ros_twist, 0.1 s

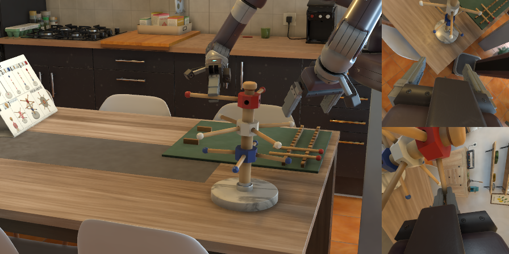R 559 -198 1049, 34 84 -42, 23 36 90, 11. L 453 179 1099, 5 -62 -79, -100 -8 0, 94. Base. Camera 1072 1366 1445, -26 -92 -29, -96 27 -1

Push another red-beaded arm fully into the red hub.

right_twist: {linear: {x: -0.006, y: 0.004, z: 0.003}, angular: {x: -0.02, y: -0.05, z: -0.03}}
right_gripper: {position: 0.000}
left_twist: {linear: {x: 0.003, y: -0.003, z: -0.001}, angular: {x: 0.00, y: 0.00, z: 0.00}}
left_gripper: {position: 0.094}
cmd_vel: {linear: {x: 0.000, y: 0.000}, angular: {z: 0.00}}
